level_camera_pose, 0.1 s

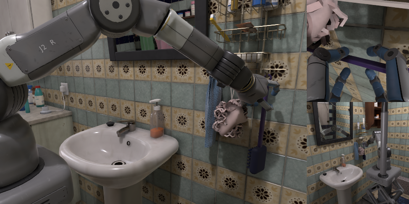R 336 116 575, 74 43 52, 66 -64 -40, 43, tips 0 -28 123, 28 0 123, 0 28 123, -28 0 123. Camera 1142, 0 21 98, 100 2 0
R584529394574543552566436460043t500500500i500500500m500500500r500500500

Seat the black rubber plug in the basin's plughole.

R579529390573549549568439460043r499500500
